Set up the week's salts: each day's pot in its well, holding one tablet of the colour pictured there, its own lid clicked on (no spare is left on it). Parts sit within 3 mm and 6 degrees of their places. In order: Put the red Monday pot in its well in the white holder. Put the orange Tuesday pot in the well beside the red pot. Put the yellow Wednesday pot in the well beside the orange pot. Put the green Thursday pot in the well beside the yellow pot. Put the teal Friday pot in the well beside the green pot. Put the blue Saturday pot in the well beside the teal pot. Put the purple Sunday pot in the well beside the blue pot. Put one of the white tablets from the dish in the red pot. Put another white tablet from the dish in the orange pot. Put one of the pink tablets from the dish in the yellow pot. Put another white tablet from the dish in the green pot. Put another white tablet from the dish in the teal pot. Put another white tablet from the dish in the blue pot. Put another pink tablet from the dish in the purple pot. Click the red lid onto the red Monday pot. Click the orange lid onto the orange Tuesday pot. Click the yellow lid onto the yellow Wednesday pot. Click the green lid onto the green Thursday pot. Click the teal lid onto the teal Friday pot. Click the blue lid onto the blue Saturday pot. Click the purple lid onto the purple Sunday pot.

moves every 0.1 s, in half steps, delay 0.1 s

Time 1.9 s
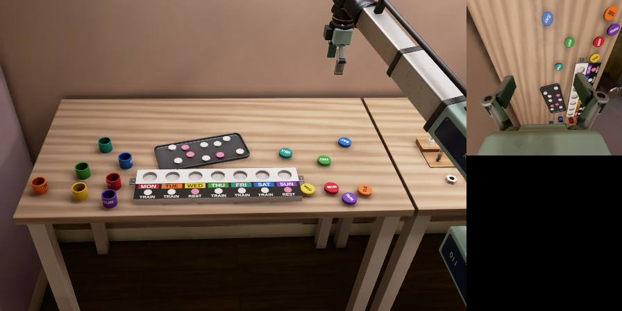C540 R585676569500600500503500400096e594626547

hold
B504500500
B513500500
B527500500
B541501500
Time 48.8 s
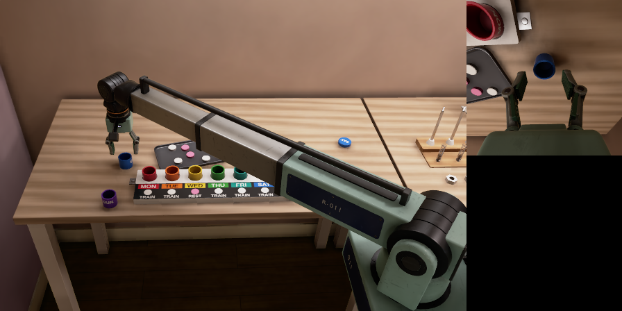C540 R422736534500600500400500495061e442678519

hold
hold
R500504500
R500502500500500500474
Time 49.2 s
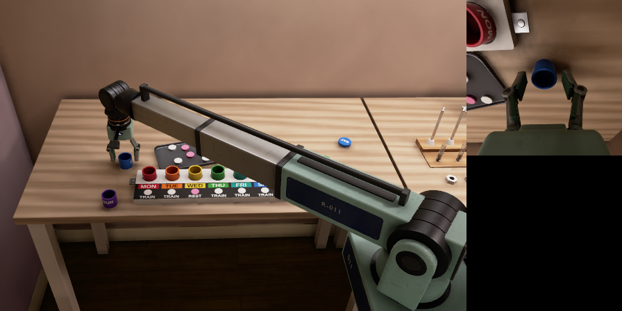C540 R422741534500600500400500495061e442683518

hold
hold
hold
hold
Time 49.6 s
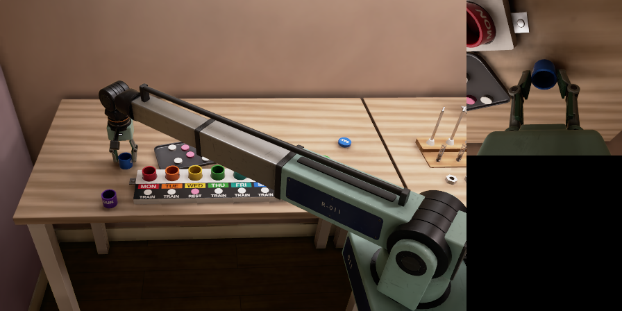C540 R422742534500600500400500495041e442683518

hold
R500500500500500500492
hold
hold
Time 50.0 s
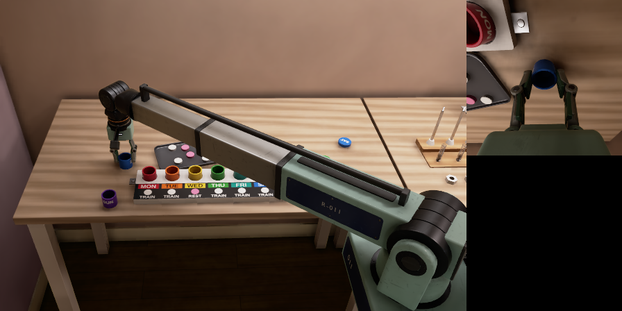C540 R422742534500600500400500495041e442683518

R504480498
R513456497
R541432495
R575422492
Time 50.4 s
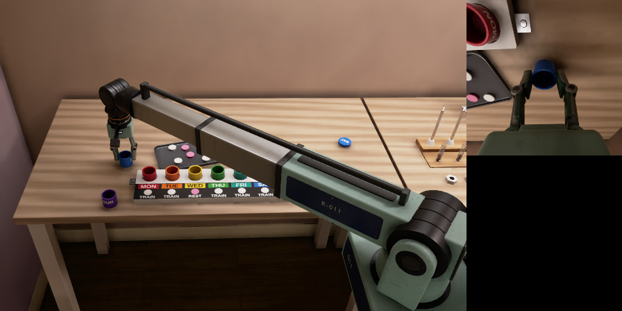C540 R423738534500600500400500495041e442681518

R610432487
R635452482
R647472480
R654486478
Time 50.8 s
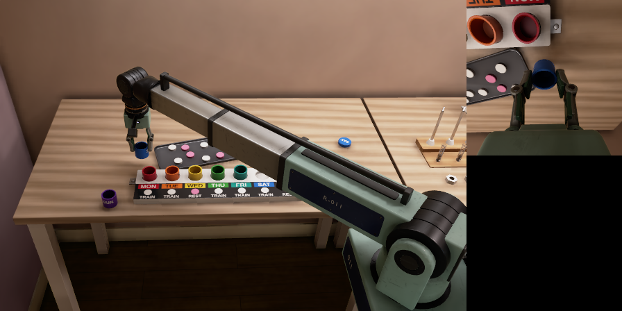C540 R439728532500600500400500495041e456672516

R656492479
R657494478
R656494479
R656496479
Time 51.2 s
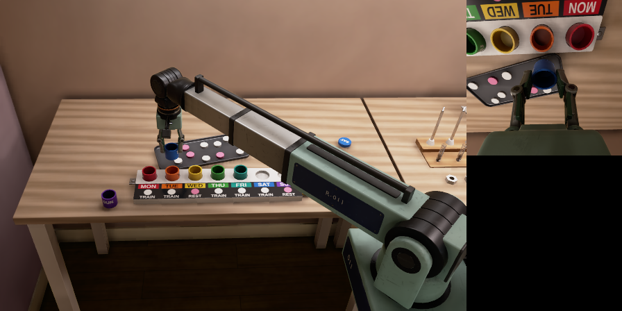C540 R463727528500600500400500495041e478670511

R656496479
R656496479
R657494478
R657494478
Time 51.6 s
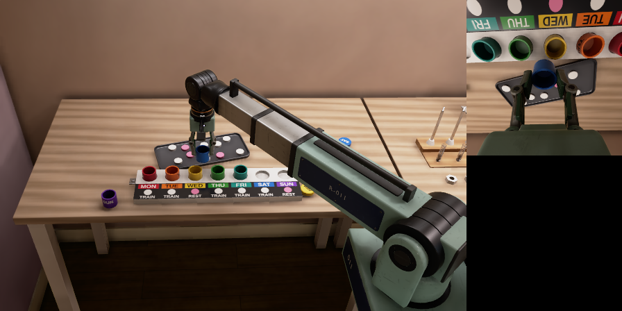C540 R487726525500600500400500495041e501670507

R659494479
R656496479
R653502479
R644512480
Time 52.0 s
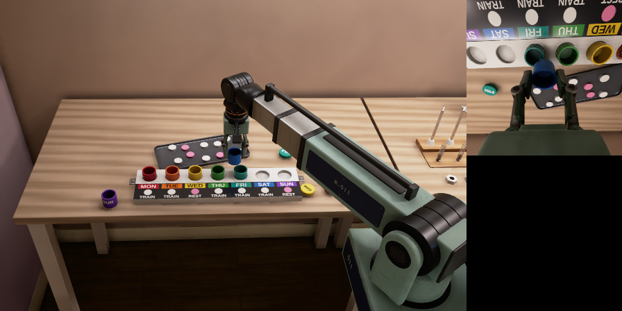C540 R512725522500600500400500495041e523669502

R618526484
R586536488
R548530493
R524518496
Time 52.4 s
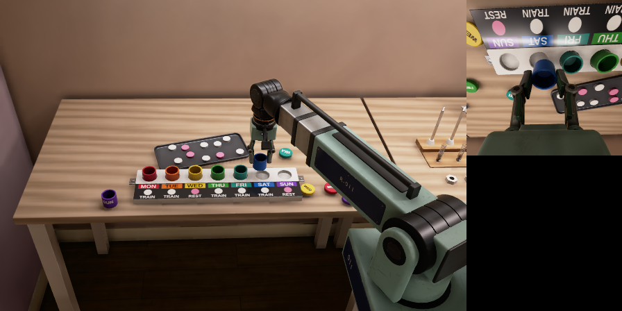C540 R530729519500600500400500495041e541671498

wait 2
R500502500
hold
R500504500
R500520500
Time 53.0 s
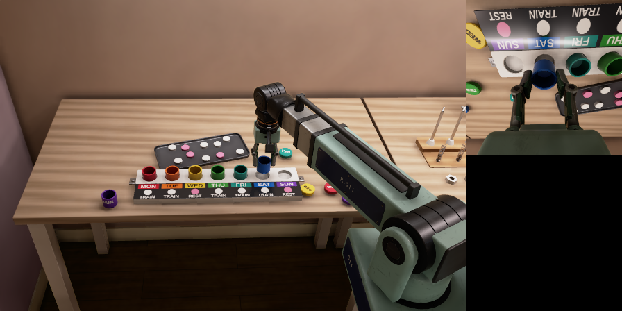C540 R531731519500600500400500495041e543673497

R500536500
R500546500
R498544499
R498534499
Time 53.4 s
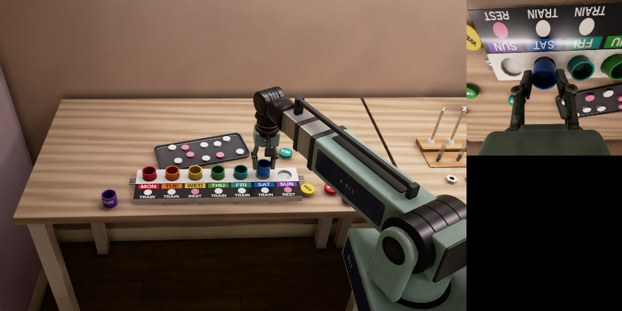C540 R531735519500600500400500495041e543677497

R500524500500500500513
hold
R500506500
hold
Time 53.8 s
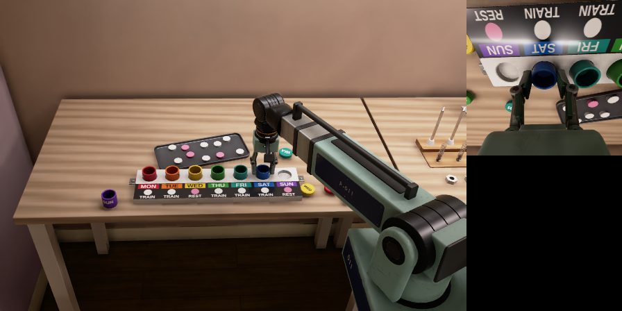C540 R531740519500600500400500495050e543680497

hold
hold
R500480500
R496458499
R474434494
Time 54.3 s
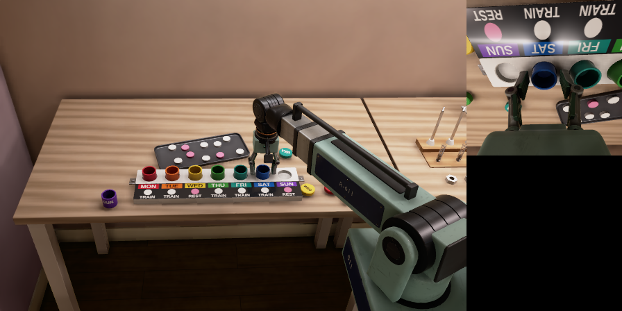C540 R531739519500600500400500495054e543680497

R443426487500500500507
R407442477
R381468471
R364488467
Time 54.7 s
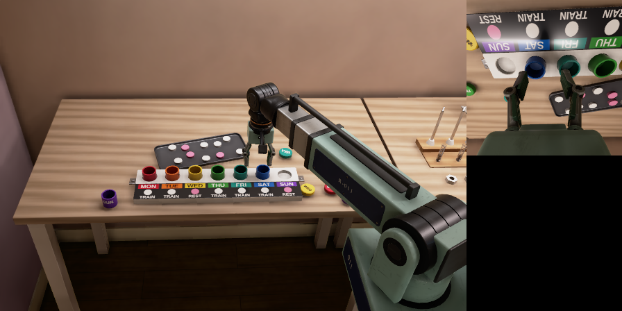C540 R525729518500600500400500495061e537672496

R355500465
R353502463
R352504462
R352504462
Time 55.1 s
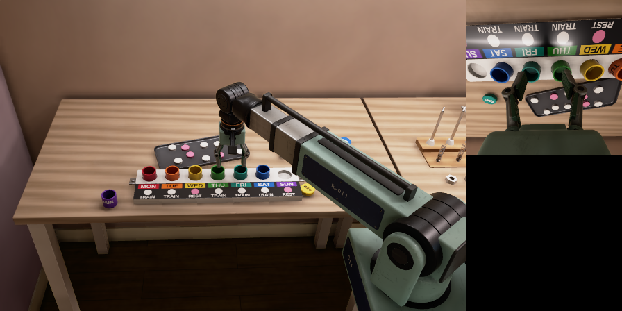C540 R503728512501600500400501495061e519671493

R352504462
R353504463
R353504463
R353504463
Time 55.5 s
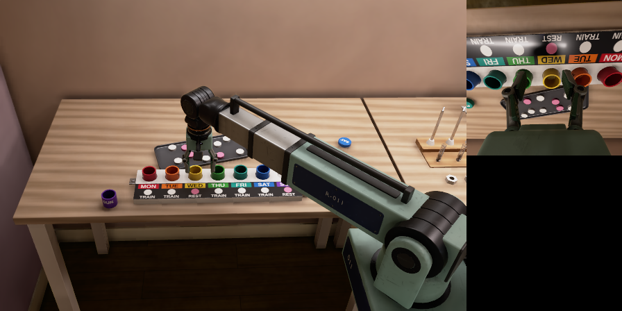C540 R481729507501600500400501495061e498672489

R351504464
R351502464
R352502462
R352504462
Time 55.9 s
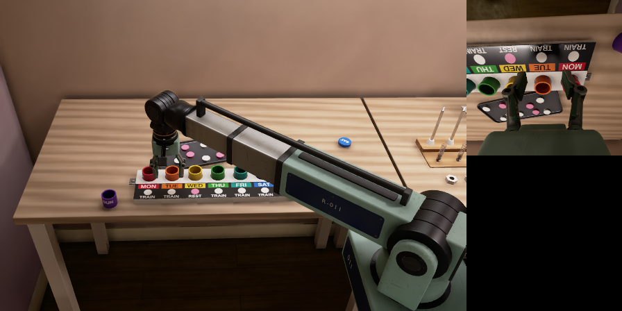C540 R458729501501600500400501495061e477672486

R353504463
R355508465
R362510465
R385516472
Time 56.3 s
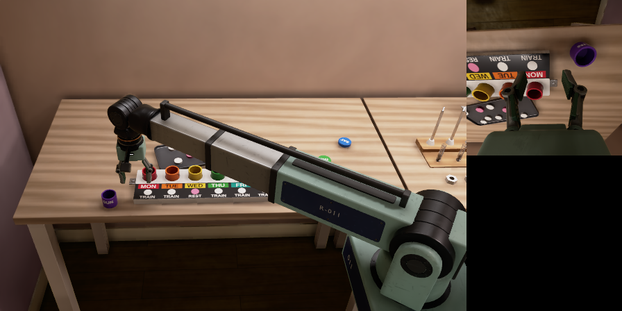C540 R435730496501600500400501495061e456673482

R413522477
R448518488
R472512493
hold
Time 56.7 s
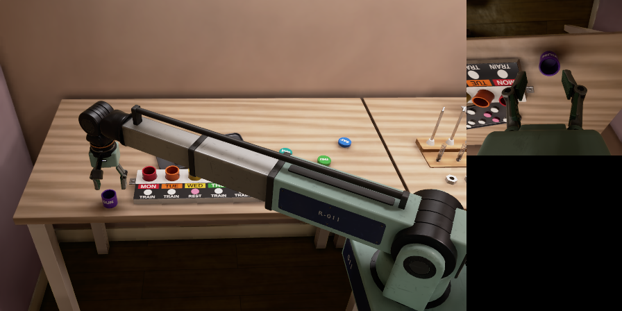C540 R419733492501600500400501495061e441675480

hold
hold
hold
R500528500
R498552499
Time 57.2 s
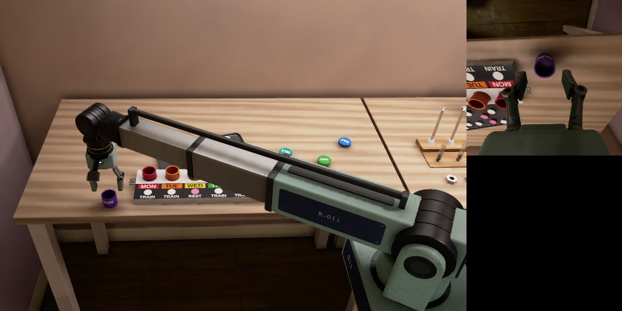C540 R418733491500600500400500495061e440676480

R498558499
R498544499
hold
hold
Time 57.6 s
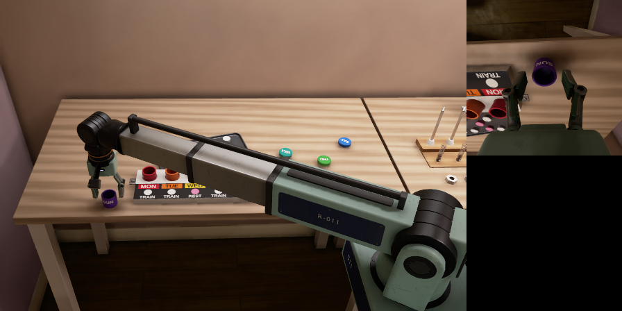C540 R418740491500600500400500495061e440682479

hold
R500502500500500500474
R500500500
hold
